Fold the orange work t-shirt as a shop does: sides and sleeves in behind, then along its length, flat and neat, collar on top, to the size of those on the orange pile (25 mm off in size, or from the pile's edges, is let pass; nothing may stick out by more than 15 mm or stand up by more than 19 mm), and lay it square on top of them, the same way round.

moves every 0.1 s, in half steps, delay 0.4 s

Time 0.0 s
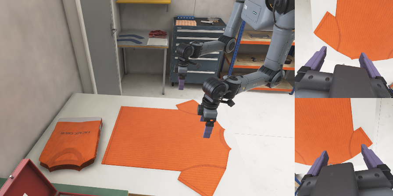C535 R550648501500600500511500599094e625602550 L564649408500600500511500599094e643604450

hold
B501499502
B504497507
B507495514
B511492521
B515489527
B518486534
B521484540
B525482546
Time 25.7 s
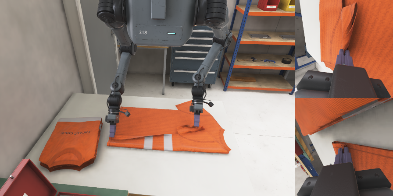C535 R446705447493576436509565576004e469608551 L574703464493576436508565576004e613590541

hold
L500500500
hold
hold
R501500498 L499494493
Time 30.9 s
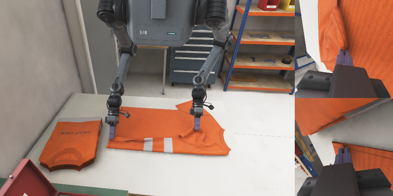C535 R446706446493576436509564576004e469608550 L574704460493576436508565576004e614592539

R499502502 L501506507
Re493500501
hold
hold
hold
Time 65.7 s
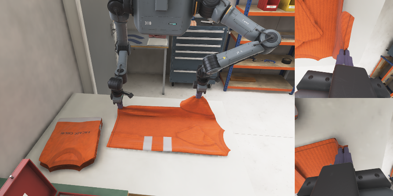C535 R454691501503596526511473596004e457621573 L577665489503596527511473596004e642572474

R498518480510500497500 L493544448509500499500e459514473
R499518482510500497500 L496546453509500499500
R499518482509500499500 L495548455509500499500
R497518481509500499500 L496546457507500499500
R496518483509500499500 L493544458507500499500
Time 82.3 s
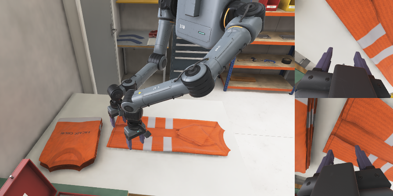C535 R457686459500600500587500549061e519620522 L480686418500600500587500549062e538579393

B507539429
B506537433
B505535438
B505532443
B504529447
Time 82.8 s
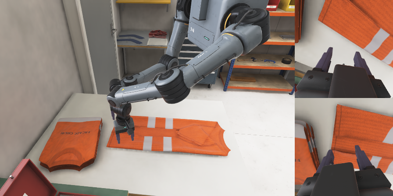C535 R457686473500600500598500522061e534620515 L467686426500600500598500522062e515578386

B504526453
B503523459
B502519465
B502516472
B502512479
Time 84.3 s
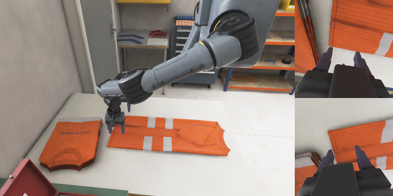C535 R461686487500600500599500490061e548620502 L456686439500600500599500490062e489578386

R485528504500500500486 L483532508500500500485
R486530502 L484532506
R486532502500502500495 L484530506500502500496
R488532503 L484530506
R488530503499500502496 L486532507499500502495
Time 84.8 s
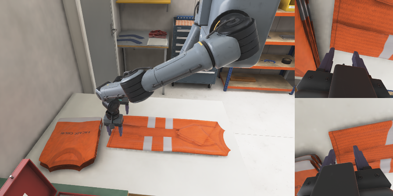C535 R458693487500600500599500490047e544618500 L453693441500600500599500490047e491582393

R488530503 L486532507
R488528503502500501500 L487532505500500500500
R492520503 L489520504e537516577
R496512503500500500500 L496510505e525510541
R501514498 L495512497499500502500
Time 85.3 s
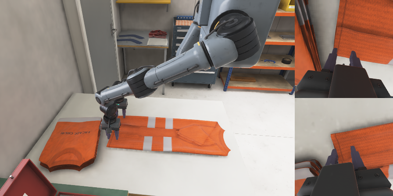C535 R455702488500600499599500489038e538614498 L449702442500600500599500489038e496587408

R499514497 L499516497
R500516500 L501518498
R500516500 L500518500
R500514500 L500512500e501502494
R500510500 L503508499e487490485
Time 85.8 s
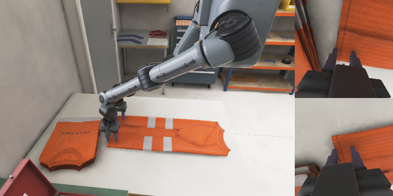C535 R454707488500600500599500489038e534612497 L448706443500600500599500489038e503590420

Le486492487
hold
hold
hold
R506506501500500500494 L504506497500500500495
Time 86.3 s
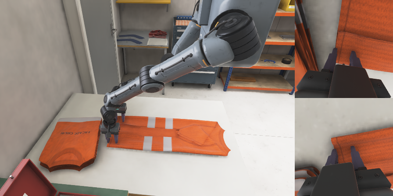C535 R453709488500600500599500489038e531610497 L448709443500600500599500489038e502590419

R509506500500500500490 L505506498500500500490
R509506500501500498490 L507506499500500500490
R511506501501500498490 L510506498501500498493
L511506496
R512506499498500499490 L513506495498500499497
R513506500499500497490
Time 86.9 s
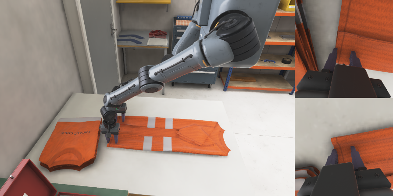C535 R453709488499600500599501489038e532611497 L447709443499600500599501489028e502590418

R513508500501500498497 L512506497500500500495
R513508500 L512506497e500502496
R513508500501500498496 L512506497499500497496e506504501
R513508500 L514506498e503504499
R513508500499500497494 L512506497501502498495e502504496
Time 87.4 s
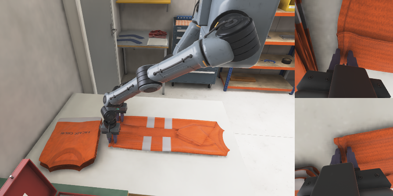C535 R454709488500600500599500489018e534612497 L448709443499600500599501489018e500589416

R515508501 L513506495e503504495
R515508501500500500495 L513506495498500499497e501504494
R513508500 L512506497e498502495
R513508500 L512506497e501498494
R512508499499500497495 L512506497e502502496
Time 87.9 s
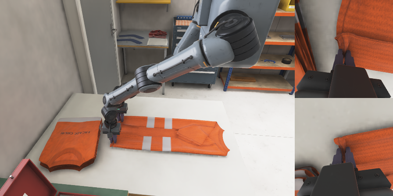C535 R455709488499600500599501489013e535612497 L449709443500600501599500489010e500589415

R511508501499500497495 Le503504499
hold
hold
hold
hold
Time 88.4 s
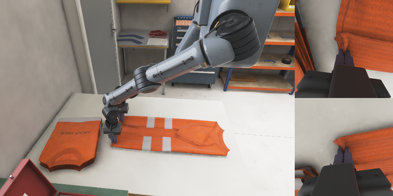C535 R456709488499600500599501489008e537614497 L450709443499600500599501489007e499588414

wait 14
L508506497
hold
hold
R509508500
hold
hold
hold
hold
hold
hold
hold
hold
hold
hold
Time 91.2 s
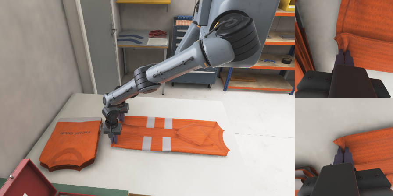C535 R456709488499600500599501489008e537614497 L450709443499600500599501489007e499588414

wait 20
R512496499e514508509 L511494496500500500500
R513482500502502501500e529516514 L513480495
R512470499501500503500 L511468496501500503500
R507462499500500504500 L506460501502500505500
R509456500501500507500 L507454499501500507500
R515450501501500507500 L514450498499500506500
R519444498501500507500 L519442498501500507500
R521438499501500507500 L519438498501500507500
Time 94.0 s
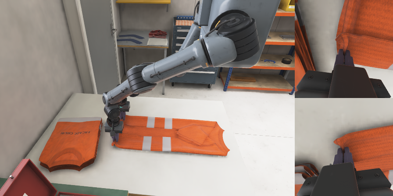C535 R459703488497600500599503489008e544618499 L453703442497600501599503489007e491581403

R526436497500500509500 L524434496500500509500
R529434498502502510500 L531434499502500510500
R535432496502502510500 L537432497502500510500e488456459
R537432495500500509500 L537432495500502509500e490454464
R540432494500500509500 L542432495500502509500e493458468
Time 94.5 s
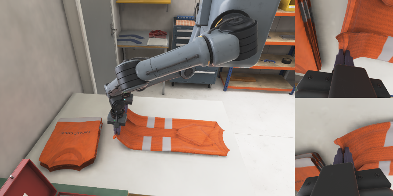C535 R464686487489599501599511489008e557623505 L458686441489599501599511489007e485568387

R544436496502500510500 L545436494502500510500e497464470
R546440495502500510500 L546440495502500510500e499470479
R546444495500500509500 L548444496500500509500e497472488
R546448495500500509500 L546450495500500509500
R546452495500500509500 L546454495500500509500
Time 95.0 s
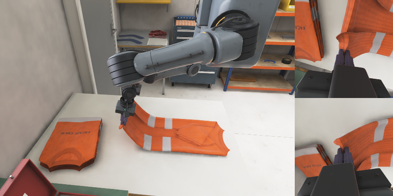C535 R475667486479598502597521489008e566624521 L469667440479598503597521489007e483557377

R542460495501500507500e500480562 L544460496501500507500
R539466496502500505500e496478556 L540466494501500507500
R535472496502500505500e492480549 L536472495499500506500
R530478497500500504500 L532478497500500504500
R523482498500500504500 L525484498500500504500
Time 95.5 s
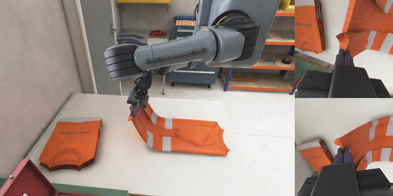C535 R488653484471596503595530490008e568620540 L482653439471596504595530489007e482550375

R519488498500500504500 L517488497
R509494500 L509494500
R503498499
L501500498
hold
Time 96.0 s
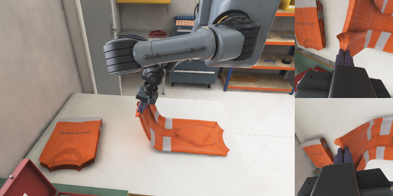C535 R496647484466594504593534490008e565616551 L490647438466594504593534489007e481548378

hold
hold
hold
L502500501
hold
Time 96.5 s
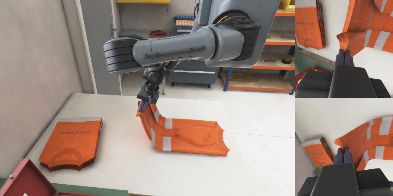C535 R496647483466594504593534490008e565615551 L490647438466594504593534489007e481548378

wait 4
B494500500
B483500500
B469499500
B456499500
B447500500
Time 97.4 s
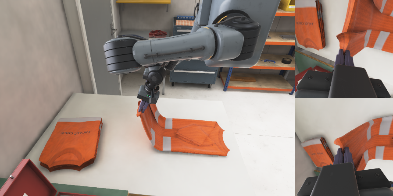C535 R497647483466594504593535490008e566615551 L491647438466594504593534489007e482548378

B443500499
B442499499
L499500502 B444499500
B449500500
B459500500
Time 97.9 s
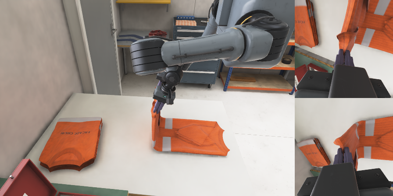C535 R522647481466594504593534490008e591615549 L516647435466594504593534489007e506548376

B471500500
B485500500
hold
hold
hold
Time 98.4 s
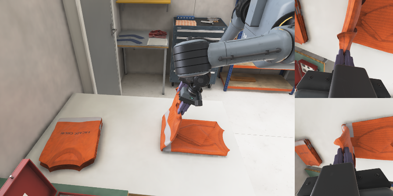C535 R548647479466594504593534490008e616615546 L542647433466594504593534489007e532548374

hold
hold
hold
hold
hold
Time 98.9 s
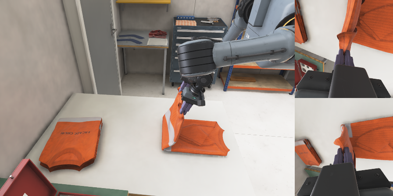C535 R548647479466594504593534490008e617615546 L542647433466594504593534489007e532548374

hold
hold
hold
hold
hold
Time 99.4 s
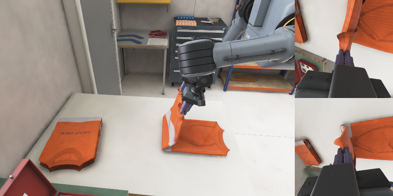C535 R548647479466594504593534490008e617615546 L542647433466594504593534489007e533548374

hold
hold
hold
hold
hold
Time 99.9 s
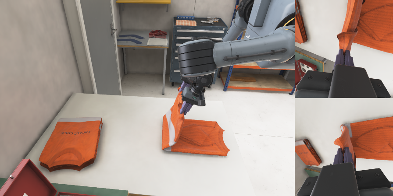C535 R548647479466594504593534490008e617615546 L542647433466594504593534489007e533548374

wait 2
R497500501 L497500501
R493500501 L493500501 B498500500
R491500500 L491500500 B496500500
R491500500 L491500500 B494500500
R488500501 L488500501 B493500500
R486500502 L484500501 B492500500
R481500502 L481500502 B492500500
R479500501 L481500502 B490500500
R477498502 L477500502 B489500500
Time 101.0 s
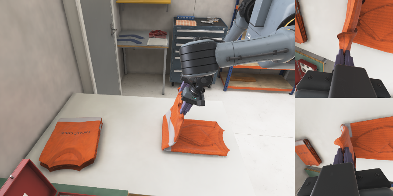C535 R548647479466594504593534490008e619616544 L542647433466594504593534489007e535548372

R477498502 L477500502 B488500500
R474500503 L475498502 B487500500
R472500503 L472498503 B486500501
R472500503 L472500503 B486500501
R470498503 L470500503 B485500500
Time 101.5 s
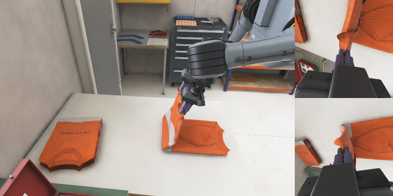C535 R548647479466594504593534490008e624618539 L542647433466594504593534489007e541547370

R469500505 L467500504 B485500500
R470500503 L470500503 B484500500
R468500503 L470500503e500494500 B484500500
R467500504 L468500503e501492503 B484500500
R467500504 L465500504e500496500 B484500500
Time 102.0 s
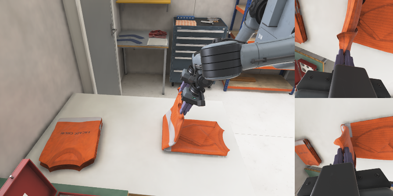C535 R547647479466594504593534490008e630620532 L542647433466594504593534489007e549547367

R468498503 L467500504e500498500 B483500500
R468498503 L470500503e498496499 B483500500
R468500503 L470500503 B484500501
R467500504 L468500503 B485500501
R470500503 L468500503 B485500500
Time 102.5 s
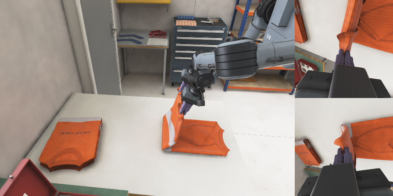C535 R547647479466594504593534490008e635621524 L541647433466594504593534489007e558546366

R471500504 L472500502 B485500500
R472500502 L474500503 B486500500
R472498502 L474498503 B487500500
R474498503 L474498503 B488500500
R479500503 L479500503 B489500500
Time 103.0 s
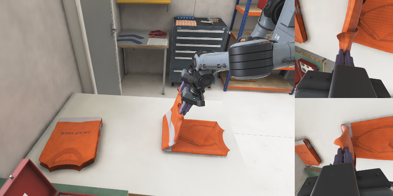C535 R547647478466594504593534490008e640621517 L542647433466594504593534489007e567545365

R479500501 L479500501 B490500500
R481500502 L479500501 B490500500
R484498501 L484500501 B491500500
R488500501 L488500501 B493500500
R488500501 L488498501 B495500500
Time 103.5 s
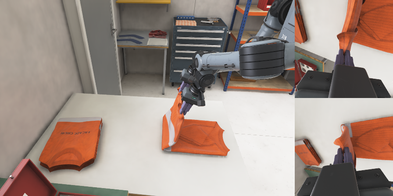C535 R547647479466594504593534490008e642621513 L542647433466594504593534489007e573546366

R488498501 L490498502 B496500500
L493500501 B497500500
R497500501
hold
hold
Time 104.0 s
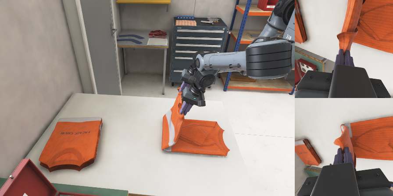C535 R547647478466594504593534490008e644620510 L542647433466594504593534489007e577546366

hold
L500500500
hold
hold
hold
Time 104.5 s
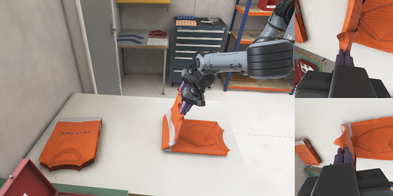C535 R547647479466594504593534490008e644620510 L542647433466594504593534489007e577546366

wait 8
R507504499 L507504499
R514510498501500503500 L516510499499500502500
R523518498 L523518498501500503500
R531522499500500504500 L529522498501500503500
R537526497 L536526495500500504500
R542528495500500504500 L542530495500500504500
R542530495500500504500 L542532495499500506500
R544532496500500504500 L544532496501500507500
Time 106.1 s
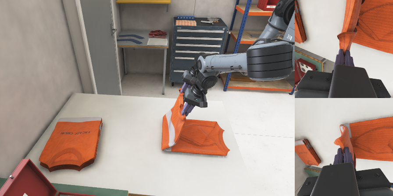C535 R551650478464593504593536490008e649622512 L546650433465594504593535490007e578548365

R544532496502500505500 L544530496502500505500e504520502
R542530495502500505500 L540530495500500504500e502518505
R537526497500500504500 L537526497500500504500e502520505
R532522497498500504500 L532522497
R526518497 L525518498501500503500
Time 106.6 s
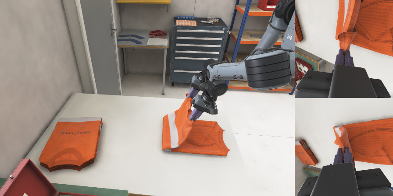C535 R563658477460592504591540490008e661623519 L557658431460592505591540490007e579554365

R516512499501502503500 L516512499
R507506499 L507506499
hold
L500500500
hold
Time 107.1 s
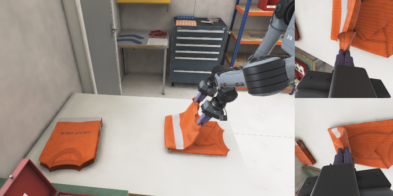C535 R572664476457590504590543490007e667623523 L566664431457590505590543490007e579559366

hold
R500500500
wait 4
R504500500 L504500500
R509502500 L510502498499500502500
R516504499 L514504498
R519504498499500502500 L519504498
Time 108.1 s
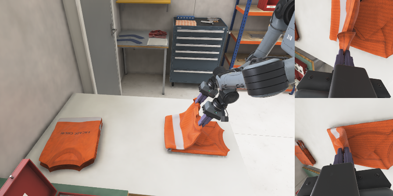C535 R572665476457590505590543490007e667623524 L567665431457590505590543490007e579560366

R521504499 L521504499
R523506498 L523504498501500503500
R521504499501500503500 L521504497
R519504498 L519506498
R514502498 L514504498
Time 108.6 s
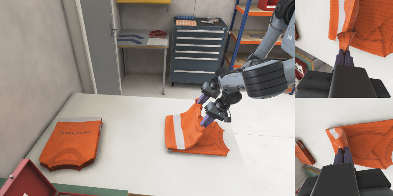C535 R577666476456590505589544490007e669622527 L571666430456590505589544490007e580561366

R510502498 L512502499e499500506
R504502500
hold
hold
hold
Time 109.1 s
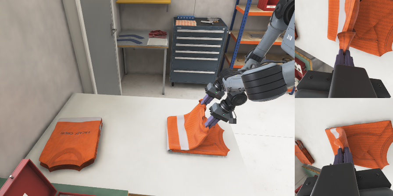C535 R581667475455589505589545490007e669621531 L576667430455589505589545490007e580563367

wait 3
R501500498
R504506500 L504506500499500502500
R509512500501500503500 L510512498501500503500
R514518498 L514520498501500503500
R514524498500500504500 L514524498501500503500
R519528498500500504500 L518528500500500504500
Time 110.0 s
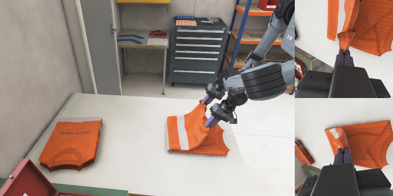C535 R582667475455589505589545490007e669621531 L576667430455589505589545490007e580564368

R523532498500500504500e519498507 L523532498500500504500
R525536498500500504500e522496506 L525536498500500504500
R526540497500500504500e523498502 L524538496500500504500
R529542496500500504500 L526542497502500505500e513532506
R528542498502500505500 L526542497502500505500e517538501
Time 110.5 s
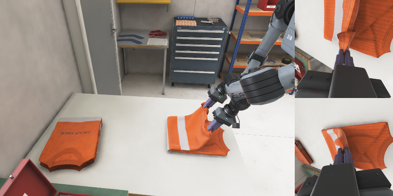C535 R587674475452588505587548490007e674621532 L581674429452588505587548490007e582569369

R528540498502500505500 L528540498500500504500
R528540498499500506500 L528540498500500504500
R526538497499500506500 L523538498502500505500
R523534498 L523534498502500505500
R519528498501500503500 L520528496
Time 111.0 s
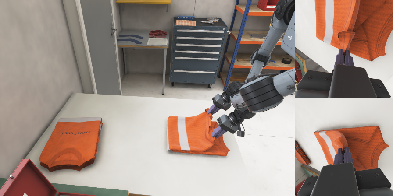C535 R594686474448585506585552491007e679621532 L588686428448585506585552491007e585578371

R518526500501500503500 L516524499501500503500
R514520498 L512520499
R510514498501500503500 L510516498499500502500
hold
hold
